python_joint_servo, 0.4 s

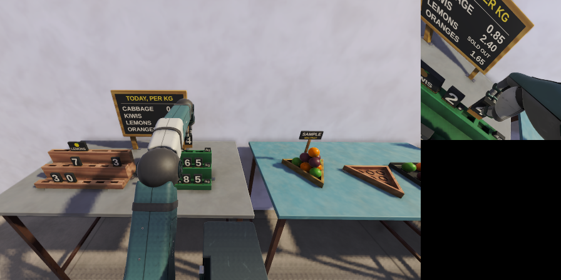R joints 91 33 57 49 1, 58 -698 232, 1 -6 -100, -4 -100 6, 6, tips 15 35 125, 25 56 125, 7 58 125. Torso joints 491. Base. Head -90 28. Camera -60 82 630, 0 -88 -47, -100 0 0
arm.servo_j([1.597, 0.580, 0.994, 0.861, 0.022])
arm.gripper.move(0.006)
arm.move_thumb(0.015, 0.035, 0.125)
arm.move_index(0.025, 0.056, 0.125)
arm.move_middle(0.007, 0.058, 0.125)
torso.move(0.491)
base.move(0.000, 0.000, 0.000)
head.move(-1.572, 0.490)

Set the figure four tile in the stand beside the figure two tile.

arm.servo_j([1.598, 0.574, 1.091, 0.771, 0.023])
arm.gripper.move(0.000)
arm.move_thumb(0.017, 0.052, 0.119)
arm.move_index(0.022, 0.048, 0.123)
arm.move_middle(0.006, 0.050, 0.122)
